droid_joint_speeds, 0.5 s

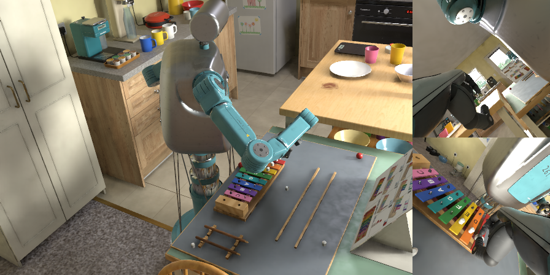R joints 44 52 -49 109 97 -100 -95, 322 -238 93, 1 0 -100, -82 58 -1, 2, tips 18 34 106, 18 58 108, 6 44 64. L joints -58 5 54 127 139 -76 -98, 159 321 182, 59 -49 -64, -49 41 -77, 19, tips 16 -23 106, 17 -71 108, 7 -44 74. Torso joints 327. Base. Camera 46 -1584 1098, -1 84 -54, 99 -5 -9

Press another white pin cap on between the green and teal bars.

[-0.37, 0.60, 0.14, 0.44, 0.15, 0.25, -0.18, 1.00, 0.002, 0.004, -0.003, 0.001, -0.003, 0.000, 0.000, 0.000, 0.000, 0.00, 0.00, 0.00, 0.00, 0.00, 0.00, 0.00, 0.80, 0.000, 0.000, 0.000, 0.000, 0.000, 0.000, 0.000, 0.000, 0.000, 0.000, 0.000, 0.000, 0.000]
